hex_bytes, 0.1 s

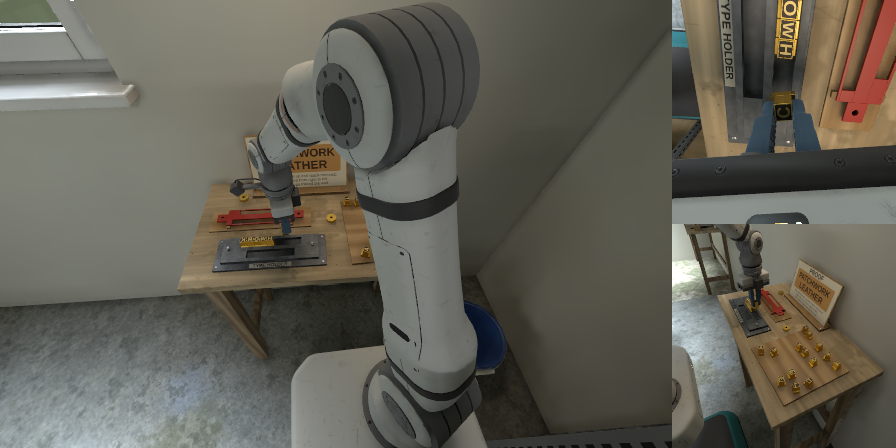R -130 537 453, 0 100 0, -26 0 97, 15. Camera 1419, 0 76 65, 100 0 0

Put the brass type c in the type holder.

84A7F2867811808897FF3
